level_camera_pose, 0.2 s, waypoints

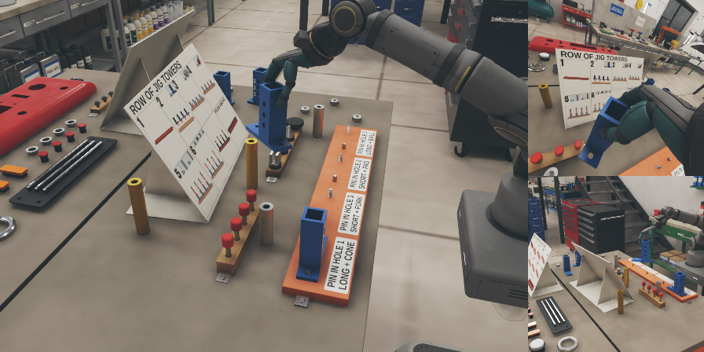R 16 363 842, -37 91 -21, -49 1 87, 34, tips 13 15 104, 18 61 105, 3 62 106. Base. Camera 1521, 0 54 84, 100 0 0
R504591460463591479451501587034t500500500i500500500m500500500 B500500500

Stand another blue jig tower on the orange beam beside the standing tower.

R512598459460591488471500596020t503530491i499480494m500488496 B499499500
